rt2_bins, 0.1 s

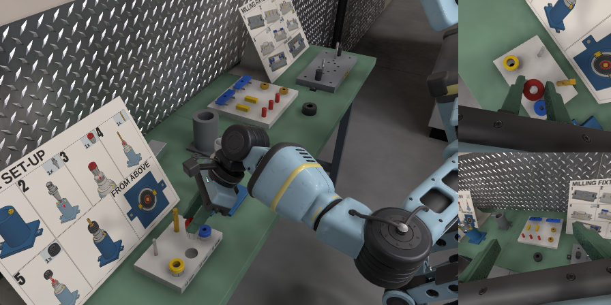R 401 -282 424, 83 38 -40, 41 -91 -1, 110. L 556 560 109, 38 38 -84, 70 -71 0, 30. Base. Camera 198 1066 739, 38 -71 -59, -88 -48 1

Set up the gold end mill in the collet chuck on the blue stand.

0 128 128 128 128 128 128 0 130 114 139 128 128 123 254 128 128 128
